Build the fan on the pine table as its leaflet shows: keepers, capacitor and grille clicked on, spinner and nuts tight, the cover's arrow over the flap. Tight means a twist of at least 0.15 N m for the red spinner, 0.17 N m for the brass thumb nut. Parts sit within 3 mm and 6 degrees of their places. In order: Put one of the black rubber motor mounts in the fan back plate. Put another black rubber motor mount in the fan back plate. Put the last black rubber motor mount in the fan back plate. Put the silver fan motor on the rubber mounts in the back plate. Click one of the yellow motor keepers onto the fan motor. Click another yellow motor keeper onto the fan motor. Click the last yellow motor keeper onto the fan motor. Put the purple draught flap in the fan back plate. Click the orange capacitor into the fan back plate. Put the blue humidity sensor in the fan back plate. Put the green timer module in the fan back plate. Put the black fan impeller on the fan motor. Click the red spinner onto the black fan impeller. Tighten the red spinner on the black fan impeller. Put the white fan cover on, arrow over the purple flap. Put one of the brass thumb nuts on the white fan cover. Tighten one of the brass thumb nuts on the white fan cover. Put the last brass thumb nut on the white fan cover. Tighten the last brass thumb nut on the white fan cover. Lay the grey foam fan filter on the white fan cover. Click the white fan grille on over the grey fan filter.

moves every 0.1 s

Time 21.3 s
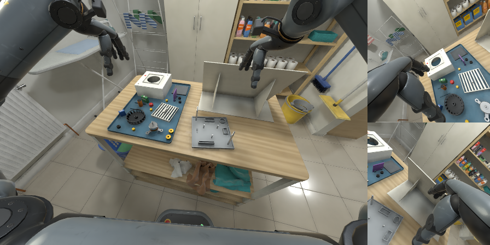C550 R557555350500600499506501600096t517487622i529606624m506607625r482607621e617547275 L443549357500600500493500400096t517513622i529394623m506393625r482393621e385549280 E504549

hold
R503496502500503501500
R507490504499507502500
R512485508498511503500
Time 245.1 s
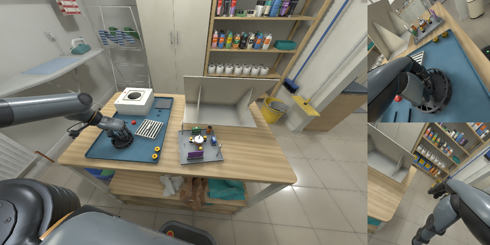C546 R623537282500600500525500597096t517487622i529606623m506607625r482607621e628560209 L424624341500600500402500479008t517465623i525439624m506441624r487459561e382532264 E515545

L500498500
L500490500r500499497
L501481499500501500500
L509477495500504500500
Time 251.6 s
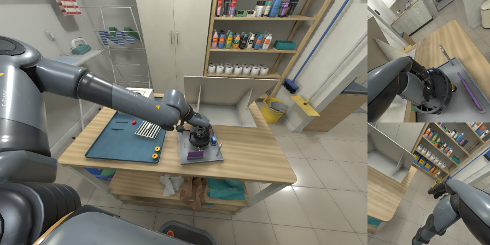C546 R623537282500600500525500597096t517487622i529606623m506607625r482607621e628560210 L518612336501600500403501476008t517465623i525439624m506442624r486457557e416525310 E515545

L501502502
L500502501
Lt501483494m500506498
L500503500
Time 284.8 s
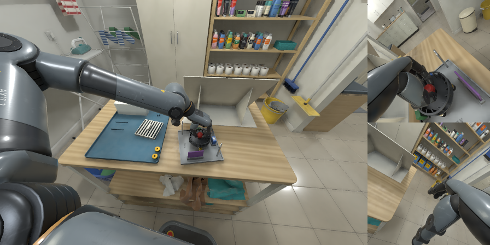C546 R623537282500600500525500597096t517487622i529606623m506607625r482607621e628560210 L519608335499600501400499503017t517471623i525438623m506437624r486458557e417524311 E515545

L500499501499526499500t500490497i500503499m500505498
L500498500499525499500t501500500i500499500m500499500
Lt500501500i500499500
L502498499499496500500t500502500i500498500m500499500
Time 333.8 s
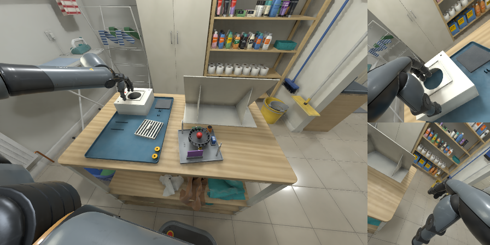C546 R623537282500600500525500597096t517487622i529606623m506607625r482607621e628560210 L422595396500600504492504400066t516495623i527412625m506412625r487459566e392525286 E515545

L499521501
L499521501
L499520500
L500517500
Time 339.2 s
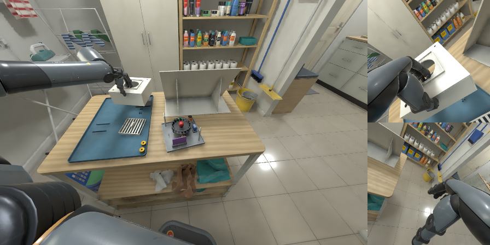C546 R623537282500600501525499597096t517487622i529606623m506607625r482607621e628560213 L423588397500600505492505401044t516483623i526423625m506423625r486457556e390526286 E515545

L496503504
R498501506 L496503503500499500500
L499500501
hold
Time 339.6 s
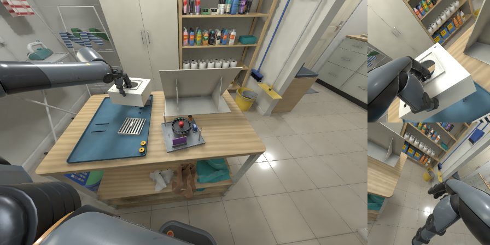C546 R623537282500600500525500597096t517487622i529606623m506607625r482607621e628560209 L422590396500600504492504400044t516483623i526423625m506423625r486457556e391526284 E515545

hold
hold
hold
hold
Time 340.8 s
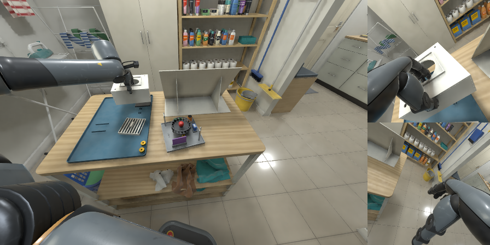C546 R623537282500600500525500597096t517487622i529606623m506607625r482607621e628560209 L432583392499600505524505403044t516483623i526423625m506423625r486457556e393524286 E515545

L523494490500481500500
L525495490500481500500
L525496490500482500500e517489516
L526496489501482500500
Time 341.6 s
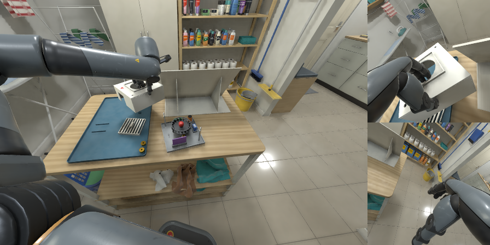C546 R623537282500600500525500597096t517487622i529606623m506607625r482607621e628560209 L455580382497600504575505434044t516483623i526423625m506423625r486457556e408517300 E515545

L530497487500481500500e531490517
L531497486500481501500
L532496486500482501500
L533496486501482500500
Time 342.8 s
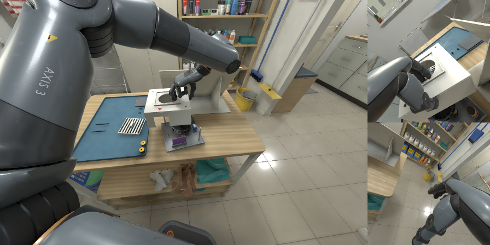C546 R623537282500600500525500597096t517487622i529606623m506607625r482607621e628560209 L499577364494600504599506510044t516483623i526423625m506423625r486457556e461505309 E515545

L538499484500484501500e550503489
L530501487500488501500t503485498e536508493
L520503491500492501500e522510498
L509502495e511507501
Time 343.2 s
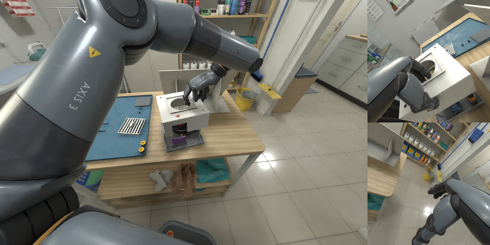C546 R623537282500600500525500597096t517487622i529606623m506607625r482607621e628560210 L513578358492600503595506529044t518484623i526423625m506423625r486457556e477508306 E515545

Le504502501
hold
hold
hold
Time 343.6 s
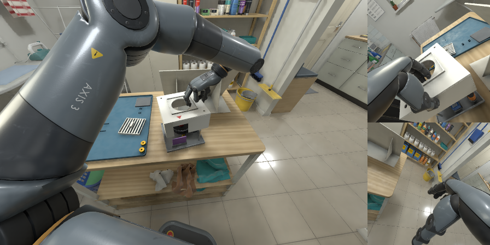C546 R623537282500600500525500597096t517487622i529606623m506607625r482607621e628560210 L514578358492600503595506529044t518484623i526423625m506423625r486457556e478508306 E515545

L500499500499500501500
L499503501t500485498
L499511502500501502500
L499517503500502503500
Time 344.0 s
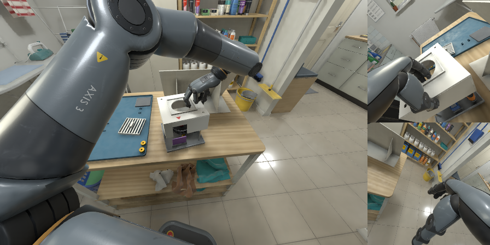C546 R623537282500600500525500597096t517487622i529606623m506607625r482607621e628560210 L513582359491600503596508528044t517484623i526423625m506423625r486457556e478510307 E515545

L499520503
L499521502500500502500
L499520500
L500521499
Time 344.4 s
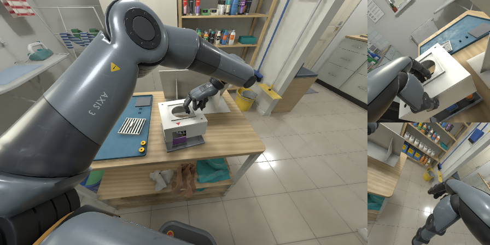C546 R623537282500600500525500597096t517487622i529606623m506607625r482607621e628560209 L513591359489599503596510528044t517484623i526423625m506423625r486457556e480515309 E515545

L500521499e506508501
L500519500e507507499
L500516500e506506500
L500511499e505504499
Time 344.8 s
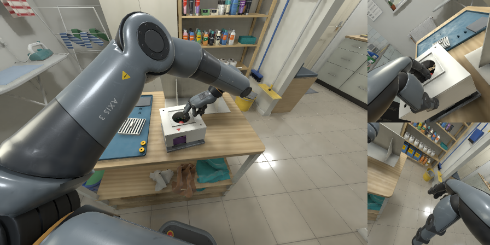C546 R623537282500600500525500597096t517487622i529606623m506607625r482607621e628560209 L513600359489599503596510528044t517484623i526423625m506423625r486457556e482519310 E515545

L500504499e501502500
Le500501500
hold
hold
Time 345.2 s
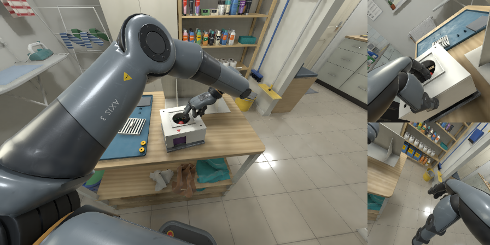C546 R623537282500600500525500597096t517487622i529606623m506607625r482607621e628560210 L513600359489599503596510528044t517484623i526423625m506423625r486457556e483519310 E515545

hold
hold
L499499499
hold
L499499500
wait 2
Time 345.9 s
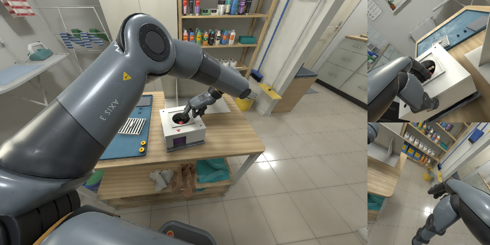C546 R623537282500600500525500597096t517487622i529606623m506607625r482607621e628560209 L513600359489599503596510527044t517484623i526423625m506423625r486457556e483519310 E515545

L500500499e504498496
L500502499502499501500e508497494
L500503500e507499495
L500503500e503501497
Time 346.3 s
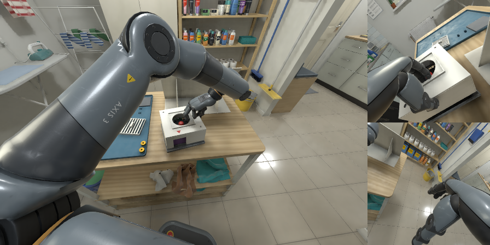C546 R623537282500600500525500597096t517487622i529606623m506607625r482607621e628560210 L513602359489599505595510529044t517484623i526423625m506423625r486457556e485518308 E515545

L500503500e502503500
L500504500e501503500
Le500502500
hold
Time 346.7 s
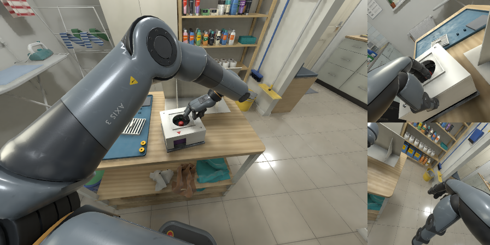C546 R623537282500600500525500597096t517487622i529606623m506607625r482607621e628560209 L513603360489599505595509528044t517484623i526423625m506423625r486457556e485519308 E515545

hold
L499501499
L499503499500499500500e503500498
L499504499
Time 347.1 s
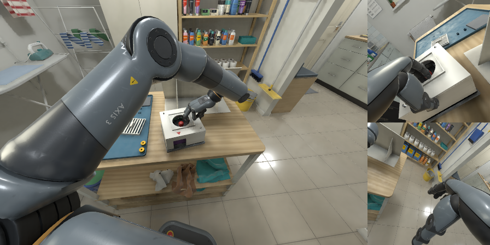C546 R623537282500600500525500597096t517487622i529606623m506607625r482607621e628560209 L513604359489599504595509529044t517484623i526423625m506423625r486457556e486519308 E515545

L500504499
L500504499
L500503500
L500502500
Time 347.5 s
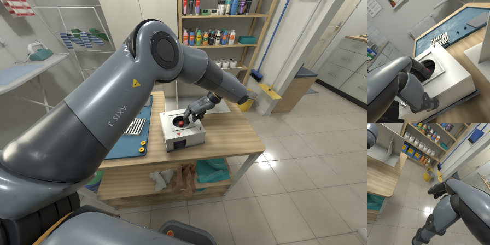C546 R623537282500600500525500597096t517487622i529606623m506607625r482607621e628560209 L513606359489599505595509529044t516483623i526423625m506423624r486457556e486520308 E515545

hold
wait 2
L499498500
L499496500500501500500
L500495501500501499500
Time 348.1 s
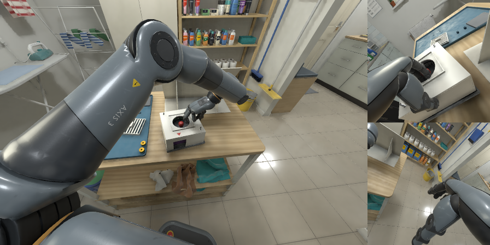C546 R623537282500600500525500597096t517487622i529606623m506607625r482607621e628560209 L513606359489599505595509529044t516484623i526423625m506423624r486457556e486520308 E515545

L500495501
L500496500
hold
hold
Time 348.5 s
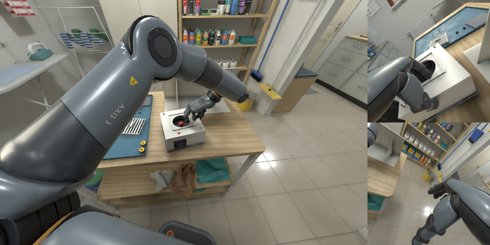C546 R623537282500600500525500597096t517487622i529606623m506607625r482607621e628560210 L513605360491599505596508528044t516484623i526423625m506423625r486457556e485519308 E515545

hold
L500499499502500501500e505497495
L500500499503500501500e508495492
Le506497494
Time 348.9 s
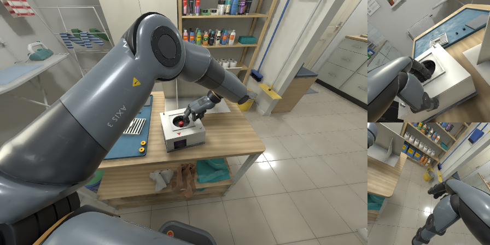C546 R623537282500600500525500597096t517487622i529606623m506607625r482607621e628560210 L513605360490599507595507529044t516484623i526423625m506423625r486457556e487518307 E515545

hold
hold
hold
L499499500
L499499500
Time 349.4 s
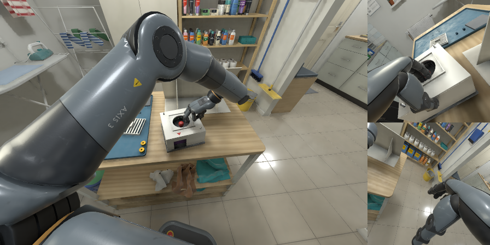C546 R623537282500600500525500597096t517487622i529606623m506607625r482607621e628560209 L513605360490599507596507529044t516484623i526423625m506423625r486457556e488518306 E515545

L499501500
L500502500
L500503500
L500502500
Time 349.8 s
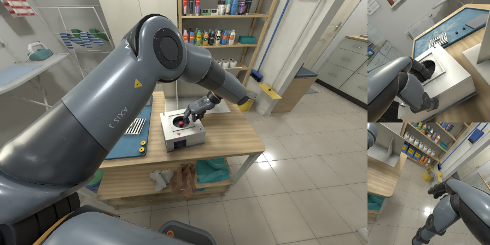C546 R623537282500600500525500597096t517487622i529606623m506607625r482607621e628560210 L513606360490599507595507529044t516484623i526423625m506423624r486457556e488519307 E515545

L499501500
hold
hold
L500500499
L500500498500500500500t502489498i500506499m500505499
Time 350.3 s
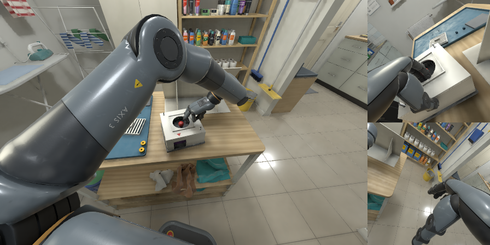C546 R623537282500600500525500597096t517487622i529606623m506607625r482607621e628560210 L513606360490599508595507529044t516484623i526423625m506423624r486457556e488519307 E515545

Lt500496500i500502500m500502500
Lt500501500i500499500m500499500
Lt500501500
Lt500501500i500498500m500498500
Lt500502500i500497500m500497500
Lt500506500i501494500m500494500r500501502
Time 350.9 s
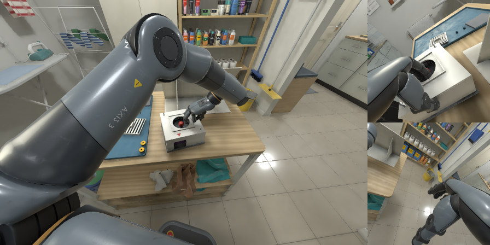C546 R623537282500600500525500597096t517487622i529606623m506607625r482607621e628560210 L513606359490599507595507529050t517487624i527420625m506420625r486457556e488518306 E515545

Lt500509500i501492500m500492500r500502506
Lt500506500r500503506
Li500497500r500502507
Lr500501505
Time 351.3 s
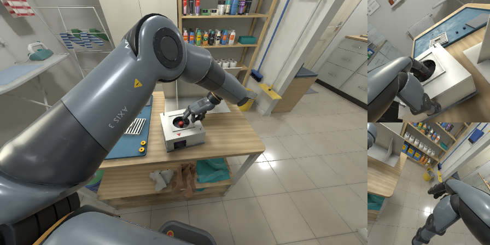C546 R623537282500600500525500597096t517487622i529606623m506607625r482607621e628560210 L513606359490599507595507529064t516493624i527413625m506413625r487460562e488518307 E515545

Lr500500504
L500498500
L500488500e501494496
L500478500t500497500i500502500m500503500e499488494
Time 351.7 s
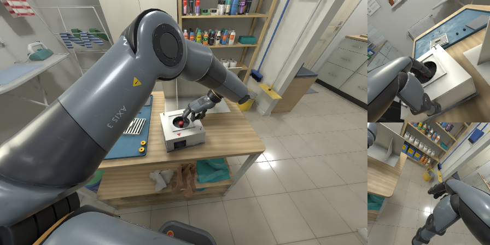C546 R623537282500600500525500597096t517487622i529606623m506607625r482607621e628559209 L513603359490599508595507529064t516494624i527413625m506413625r487460566e488517306 E515545

L499475500500503500500t500491500i499508500m500508500e496484493
L497477500499508500500t500488500i499511500m500512500
L494484500498513500500t500488500i499512500m500512500
L492491501498516500500t500498500i500501500m500501500
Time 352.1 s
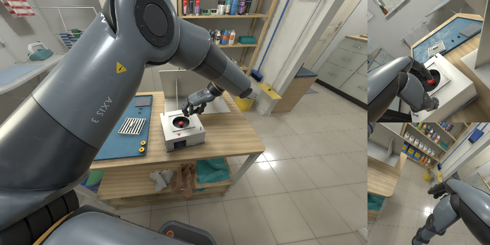C546 R623537282500600500525500597096t517487622i529606623m506607625r482607621e628560210 L511595359491599507599508514040t516482624i526425625m506425625r487460566e485510303 E515545

L492495501498518501500t501494499i500503499m500503499r500500499
L492496501498519501500t500499500i500503500m500502500r500500501
L491497500498519501500t500501500i500501500m500501500
L491498500499519501500t500497500i500503500m500503500r500500499e489483491
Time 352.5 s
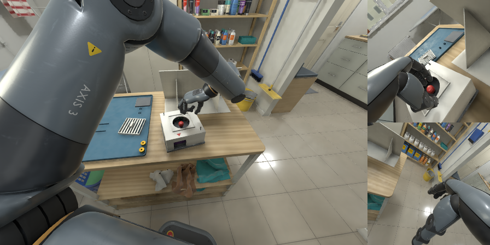C546 R623537282500600500525500597096t517487622i529606623m506607625r482607621e628560210 L507593360491599506599509486038t517481623i526426625m506426625r487460567e480503301 E515545

L491498500499519500500t500499500i500501500m500501500r500501500e489483490
L490498500498519500500t500496500i500503500m500502500r500500499
L490499500498519501500t501492499i500505499m500504499r500500498
L490500499499519501500t500500501i500500501m500500501r500500501
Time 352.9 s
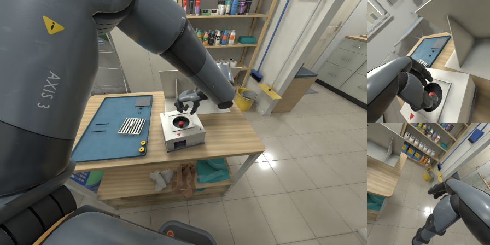C546 R623537282500600500525500597096t517487622i529606623m506607625r482607621e628560210 L503593360492600505590510457029t517475623i526430624m506429624r487460565e474496297 E515545

L490500499499519500500t500502500i500499500m500499500r500500501
L490499499499519500500e472492501
L490499499499519501500e463497508
L489501499498519501500e459501511
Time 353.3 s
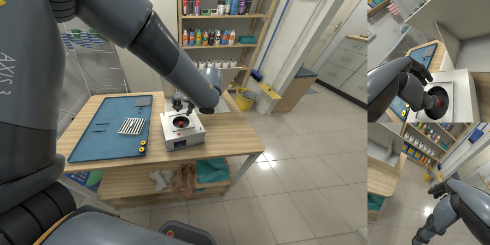C546 R623537282500600500525500597096t517487622i529606623m506607625r482607621e628560210 L499593359492600505574509433034t517479623i526428625m506428624r487460567e463493297 E515545

L488501500498519500500e457504510
L488500499499518500500e456507508
L488500498499518500500e455511507
L488500498499519500500e454514506
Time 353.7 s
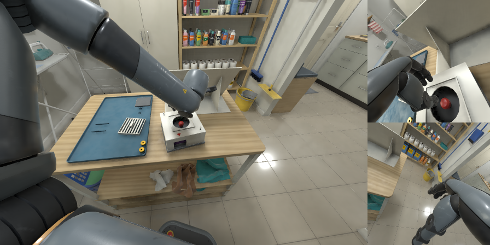C546 R623537282500600500525500597096t517487622i529606623m506607625r482607621e628560210 L494593358493600505551508415034t517479623i526428624m506428624r487460567e443495301 E515545

L488501499499519500500e453517505
L488501499499519500500e454521503
L487502498499519500500e455523499
L487501497499519500500e456525495
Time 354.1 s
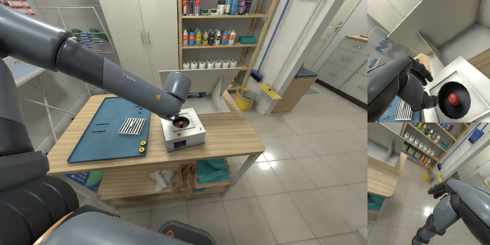C546 R623537282500600500525500597096t517487622i529606623m506607625r482607621e628560209 L490594358494600505528506404034t517479623i526428624m506428624r487460567e423504302 E515545

L487501497499518501500e458526493
L487501497499518501500e461526490
L487502497499519500500
L487502496498519500500
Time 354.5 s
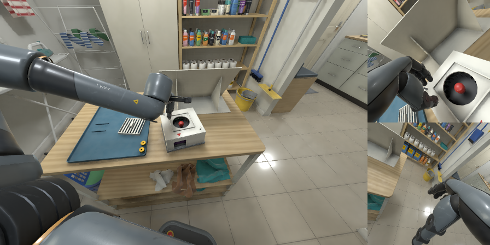C546 R623537282500600500525500597096t517487622i529606623m506607625r482607621e628560210 L484594356494600505495504400034t517479623i526428624m506428624r487460567e406514297 E515545

L487502495498519500500e472516481
L487502496499519500500e473518480
L486503495499519500500
L485503495499519500500
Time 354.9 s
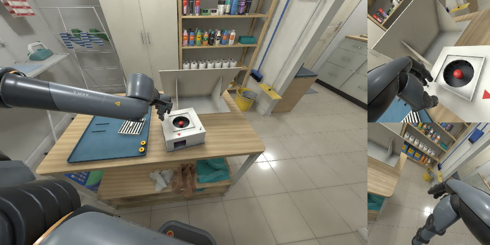C546 R623537282500600500525500597096t517487622i529606623m506607625r482607621e628560210 L479595354495600504470502405034t517479623i526428624m506428624r487460567e395521288 E515545

L485502494499519500500
L486503493499519501500
L486503493499519501500
L485503494498519500500
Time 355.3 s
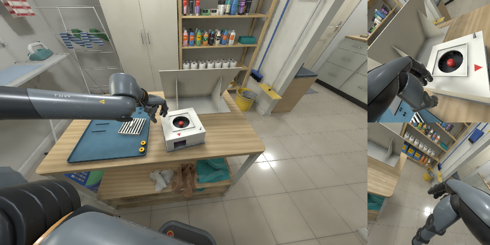C546 R623537282500600500525500597096t517487622i529606623m506607625r482607621e628560210 L472597351496600504441501419034t517479623i526428624m506428624r487460567e388526279 E515545

L484503493498519500500
L484504492499519500500
L484504491499519500500
L484504490499519501500
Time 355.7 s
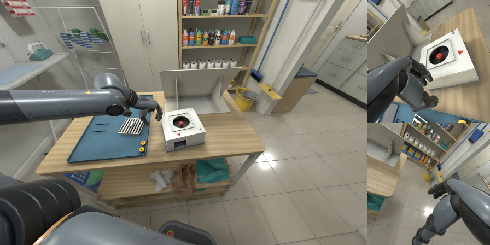C546 R623537282500600500525500597096t517487622i529606623m506607625r482607621e628560210 L465598347497600503421500439034t517479623i526428624m506428624r487460567e384529271 E515545

L484505489499519501500
L484505489499518500500
L490503493499512500500
hold
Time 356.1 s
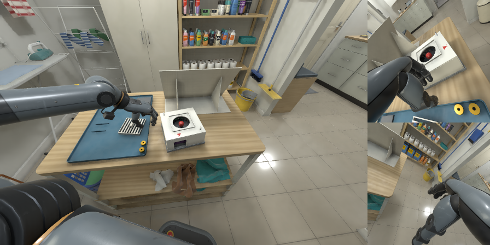C546 R623536282500600500525500597096t517487622i529606623m506607625r482607621e628560210 L459600343498600503410499457034t517479623i526428624m506428624r487460567e382532266 E515545

hold
hold
hold
L492504494499508500500
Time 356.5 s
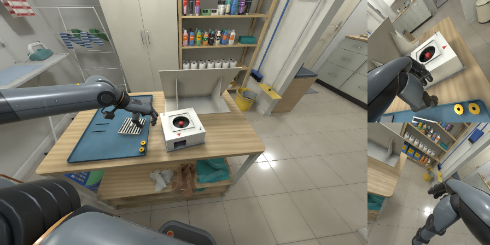C546 R623537282500600500525500597096t517487622i529606623m506607625r482607621e628560210 L459600343497600502409498459034t517479623i526428624m506428624r487460567e382531267 E515545

L484508487499516500500
L481510484499518499500
L482513483499517499500
L487516486499512499500
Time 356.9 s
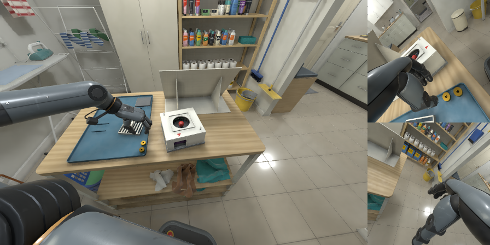C546 R623537282500600500525500597096t517487622i529606623m506607625r482607621e628560210 L452604337499600502402499481034t517479623i526428624m506428624r487460567e381534263 E515545

L492517491498507499500
L496510496
L499503499
hold
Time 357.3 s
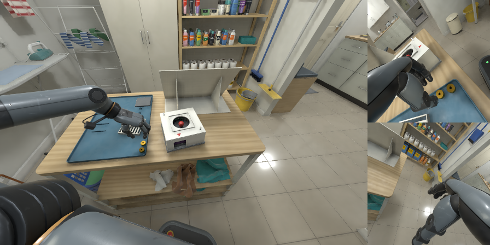C546 R623537282500600500525500597096t517487622i529606623m506607625r482607621e628560210 L450609334500600500401500487034t517479623i526428624m506428624r487460567e381534262 E515545

hold
L500508500
L501516501
L501520502
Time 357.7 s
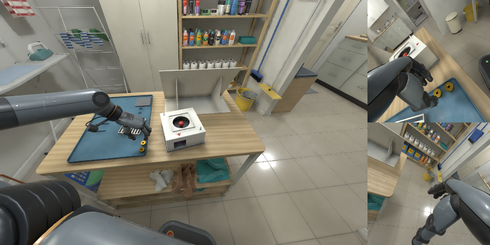C546 R623537282500600500525500597096t517487622i529606623m506607625r482607621e628560210 L450612335500600500401500487034t517479623i526428624m506428624r487460567e382533264 E515545

L500519501
L500517500
L500514500
L499509500
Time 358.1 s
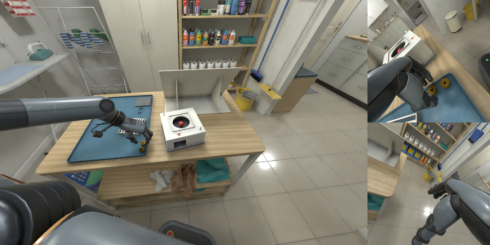C546 R623537282500600500525500597096t517487622i529606623m506607625r482607621e628560210 L450621335500600500401500487034t517479623i526428624m506428624r487460567e383531269 E515545

L499505500500501500500
L497502499
L495500499
L494500499
